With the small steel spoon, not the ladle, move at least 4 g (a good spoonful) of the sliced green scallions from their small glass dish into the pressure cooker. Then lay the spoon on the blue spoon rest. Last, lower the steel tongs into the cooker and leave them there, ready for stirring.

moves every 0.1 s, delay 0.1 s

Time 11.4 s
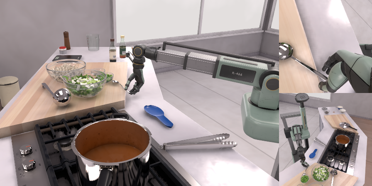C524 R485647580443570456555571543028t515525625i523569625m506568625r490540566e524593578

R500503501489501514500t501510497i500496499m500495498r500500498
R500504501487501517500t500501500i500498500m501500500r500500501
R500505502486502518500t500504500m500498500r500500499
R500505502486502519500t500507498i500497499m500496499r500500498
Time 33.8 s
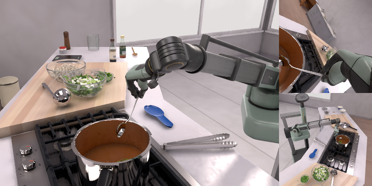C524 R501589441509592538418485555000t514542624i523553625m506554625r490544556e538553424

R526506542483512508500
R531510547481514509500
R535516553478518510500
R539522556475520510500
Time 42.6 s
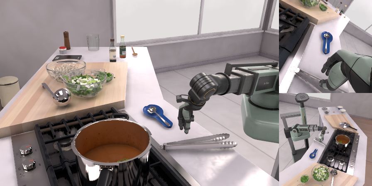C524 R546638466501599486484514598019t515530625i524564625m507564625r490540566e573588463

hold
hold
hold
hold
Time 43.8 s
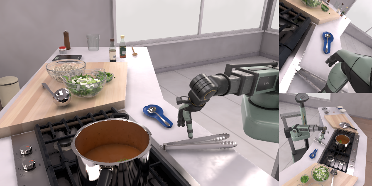C524 R547638465503599486482514597096t515489623i521605624m504603626r487597624e573588462

hold
Rr500503499
hold
hold
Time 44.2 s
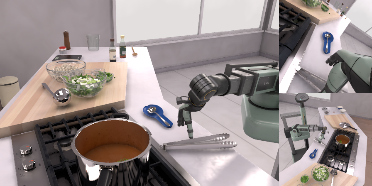C524 R547638465503599486482514597096t515487623i521605624m504606625r488607622e573588462

hold
hold
hold
hold
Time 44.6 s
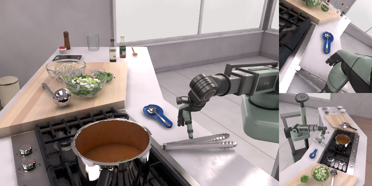C524 R547638465503599486482514597096t515487623i521605624m504606625r488607622e573588462

hold
hold
hold
hold
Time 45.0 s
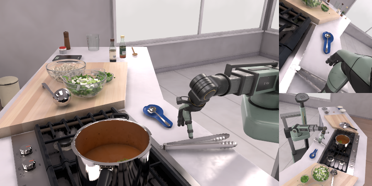C524 R547638465503599486482514597096t515487623i521605624m504606625r488607622e573588462

hold
hold
hold
hold
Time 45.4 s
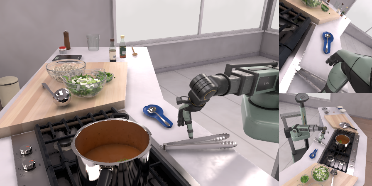C524 R547638465503599486482514597096t515487623i521605624m504606625r488607622e573588462

hold
hold
hold
hold
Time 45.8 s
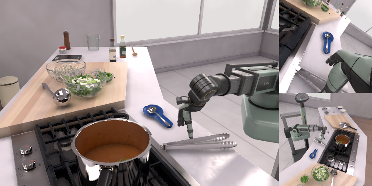C524 R547638465503599486482514597096t515487623i521605624m504606625r488607622e573588462

hold
hold
hold
hold
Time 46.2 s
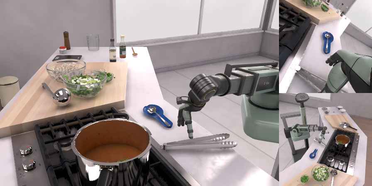C524 R547638465503599486482514597096t515487623i521605624m504606625r488607622e573588462

hold
hold
hold
hold
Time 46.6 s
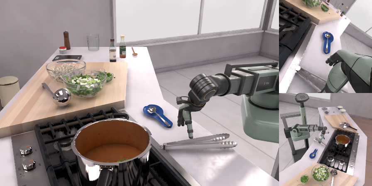C524 R547638465503599486482514597096t515487623i521605624m504606625r488607622e573588462

hold
hold
hold
hold
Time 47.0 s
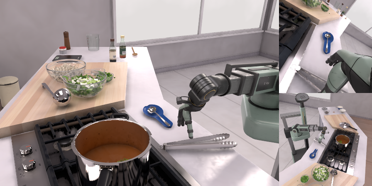C524 R547638465503599486482514597096t515487623i521605624m504606625r488607622e573588462

hold
hold
hold
hold
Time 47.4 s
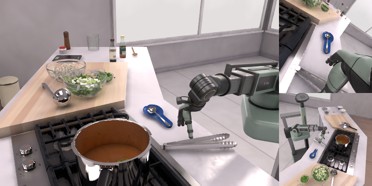C524 R547638465503599486482514597096t515487623i521605624m504606625r488607622e573588462

hold
hold
hold
hold
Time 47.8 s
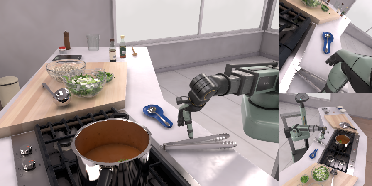C524 R547638465503599486482514597096t515487623i521605624m504606625r488607622e573588462

hold
hold
hold
hold
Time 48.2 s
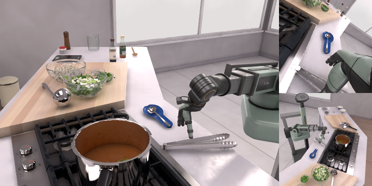C524 R547638465503599486482514597096t515487623i521605624m504606625r488607622e573588462

hold
hold
hold
hold
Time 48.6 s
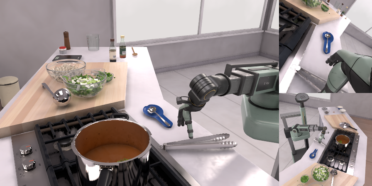C524 R547638465503599486482514597096t515487623i521605624m504606625r488607622e573588462

hold
hold
hold
hold
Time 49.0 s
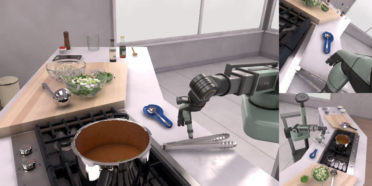C524 R547638465503599486482514597096t515487623i521605624m504606625r488607622e573588462

hold
hold
hold
hold
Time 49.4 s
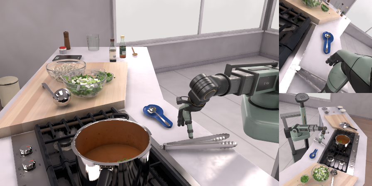C524 R547638465503599486482514597096t515487623i521605624m504606625r488607622e573588462

hold
hold
hold
hold
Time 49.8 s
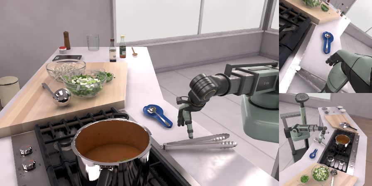C524 R547638465503599486482514597096t515487623i521605624m504606625r488607622e573588462

hold
hold
hold
hold
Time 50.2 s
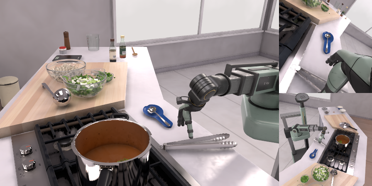C524 R547638465503599486482514597096t515487623i521605624m504606625r488607622e573588462

hold
hold
hold
hold
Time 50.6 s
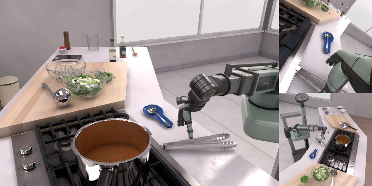C524 R547638465503599486482514597096t515487623i521605624m504606625r488607622e573588462

hold
hold
hold
hold
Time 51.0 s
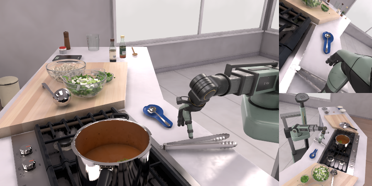C524 R547638465503599486482514597096t515487623i521605624m504606625r488607622e573588462

hold
hold
hold
hold
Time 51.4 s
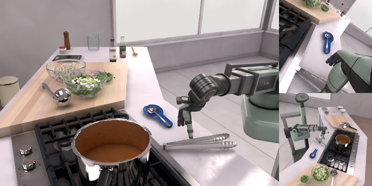C524 R547638465503599486482514597096t515487623i521605624m504606625r488607622e573588462

hold
hold
hold
hold
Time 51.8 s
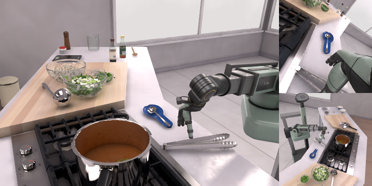C524 R547638465503599486482514597096t515487623i521605624m504606625r488607622e573588462

hold
hold
hold
hold
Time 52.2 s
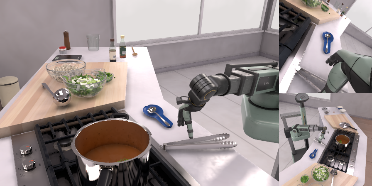C524 R547638465503599486482514597096t515487623i521605624m504606625r488607622e573588462

hold
hold
hold
hold
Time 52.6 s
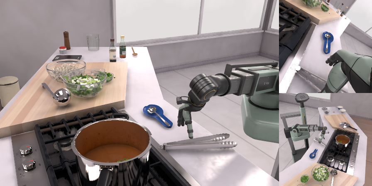C524 R547638465503599486482514597096t515487623i521605624m504606625r488607622e573588462

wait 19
R500502501t500505501i500499500m500499500r500499500
R500507501t500510502i500496501m500495500r500496500
R500514501t500510501i500495501r500495500
R501521500t500508501i500493501m500494501r500495500
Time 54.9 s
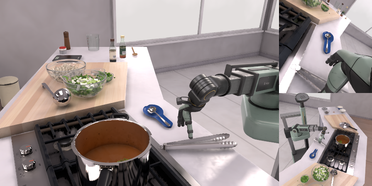C524 R547639465503599486482514597096t515490623i521604625m504606625r488606622e573589462

R501525500500501500500t500505500i500494500m500495500r500496500
R501527500t500505500i500495500m500495500r500495500
R500527501t500505500i500496500m500496500r500495500
R500525501t500505500i500495500m500495500r500495500
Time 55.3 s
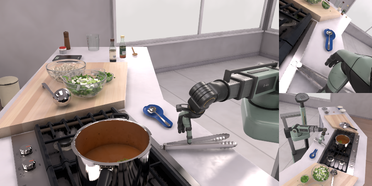C524 R547646465503599486482514597081t515501624i521596625m504598625r488599622e573595462

R499520501t500505500m500495500r500495500
R500515501t500505500i500496500m500495500r500495500
Rt500504500i500495500m500495500r500495500
R500504501t500504500i500495500m500495500r500495500
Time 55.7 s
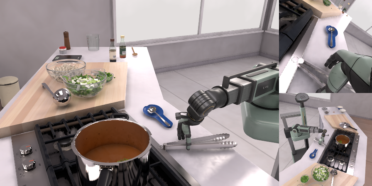C524 R547654465503599486483514598070t515507624i521591625m504592625r488593622e573600462

Rt500504500i500495500m500495500r500495500
Rt500504500i500495500m500495500r500495500
Rt500504500i500495500m500495500r499495500
Rt500503500i500495500m500495500r499495500
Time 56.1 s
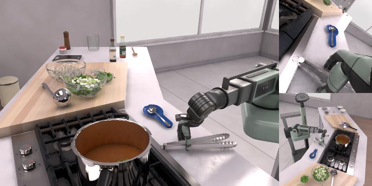C524 R547655465503599486483514598061t515510624i521585625m504587625r488587622e573601462

Rt500503500i500495500m500495500r500495500
Rt500503500i500495500m500495500r500495500
Rt500504500i500495500m500495500r500495500
Ri500495500m500495500r500495500
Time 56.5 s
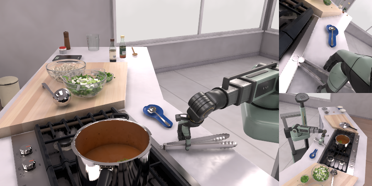C524 R547655465503599486483514598049t515515624i521578625m504580625r487581622e573601462

Rt500504500i500495500m500495500r500495500
Rt500504500i500495500m500495500r500495500
Rt500504500i500495500m500495500r500495500
Rt500504500i500495500m500495500r500495500
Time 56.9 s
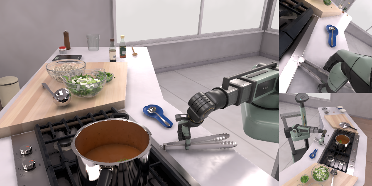C524 R547655465503599486483514598039t515519624i521572625m504574625r487575622e573601462

Rt500504500i500495500m500495500r500495500
Rt500499500i500499500m500498500r500499500
Rt501512498i500494499m500498499r500498499
Rt502524494i500489497m500495498r500497499
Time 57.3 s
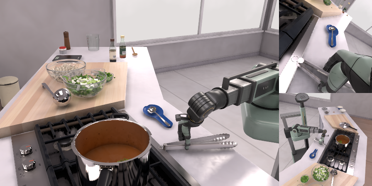C524 R547655465503599486483514598034t515520625i521568626m504570626r487571622e573601462

Rt503532490i500484495m500493497r500496499
Rt502526491i499484494m500492497
Rt502518494i499482494m500489497r500497500
Ri499482493
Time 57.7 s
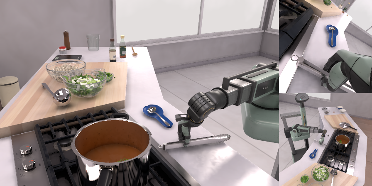C524 R547655465503599486483514598013t515537621i521564625m504566624r487568621e573601462

Rt502507499i500486496m500493499
Rt502507498i499488496r500498500
Rt502509497i499490497m500496499
Rt502514496i499488497m500495499
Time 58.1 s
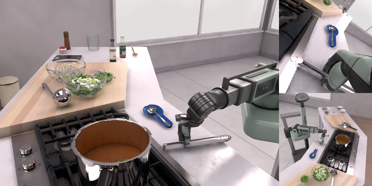C524 R547655465503599486483514598013t515533623i521560624m504562624r487565621e573601462

Rr500498500
hold
Rt503516495i500487496m500494498
hold
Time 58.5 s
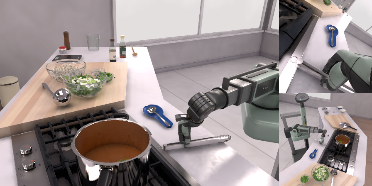C524 R547655465503599486483514598013t515533623i521560625m504562625r487563621e573601462

R499498502m500493498r500498500
R500495502499500500500
R500490502498499501500
R500480501497499501500
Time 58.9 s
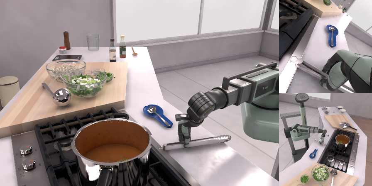C524 R547654465503599486483514597012t515533623i522559625m504561625r487562621e573601462

R500470501495499502500t503517494r500498499
R501459502493498502500
R502452503492498502500
R502448503492498502500t502520493i498485494m501494497
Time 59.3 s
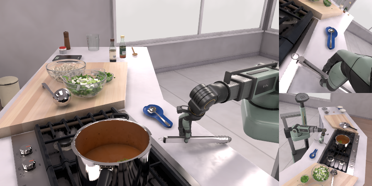C524 R547647465501598482481518597012t516533623i522559625m504560625r487561621e575594464

R501446502491498502500t502523492i498484493m501493497
R499446499491496502500t503525490i498482492m501492496r501498500
R495447495491494502500
R488450485491491501500
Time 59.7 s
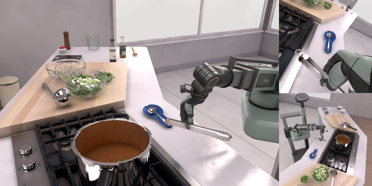C524 R547630465499596473478527594012t515533624i520559625m505560625r487561621e577580468

R481453474491487500500
R473457461491482499500
R468460451491478499500
R466461445492475498500
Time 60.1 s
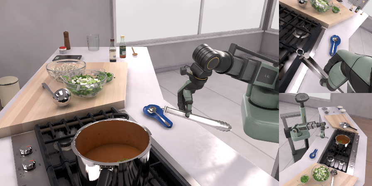C524 R543615457502593464466535587011t515533623i519559625m505560625r488560621e573567467

R466460442492474498500
R468459440491473498500
R470458440491473499500
R473457440490472499500
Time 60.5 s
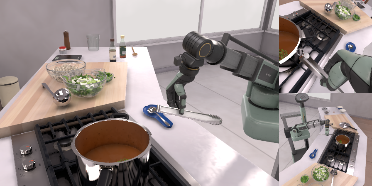C524 R533603439515590458445543572011t515533623i519559625m505560625r488560621e561556457

R475456440490471500500
R477454439490469501500
R480453440489468502500
R483453442489467503500
